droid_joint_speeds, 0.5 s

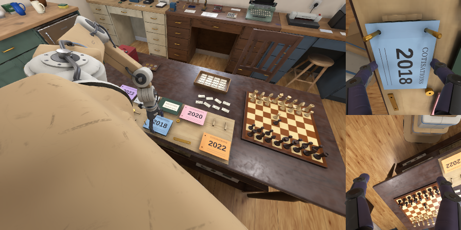R joints 131 37 -104 120 -84 33 81, 325 -247 351, 0 0 -100, 0 100 0, 126, tips 0 -74 146, 0 74 147. L joints 73 77 -120 124 -44 -25 -25, 205 387 30, 5 -9 -99, 87 49 0, 99, tips 0 59 146, 0 -56 147. Torso joints 540. Base. Head 52 56. Camera 62 57 637, 34 44 -83, 79 -62 0

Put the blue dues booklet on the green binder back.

[0.00, 0.00, 0.00, 0.00, 0.00, 0.00, 0.00, 0.00, 0.000, 0.000, 0.000, 0.000, 0.000, 0.000, 0.00, 0.00, 0.00, -0.01, 0.01, 0.00, 0.00, 0.17, 0.000, 0.043, -0.002, 0.000, -0.059, 0.001, 0.000, 0.000, 0.000, 0.000, 0.00, 0.00]
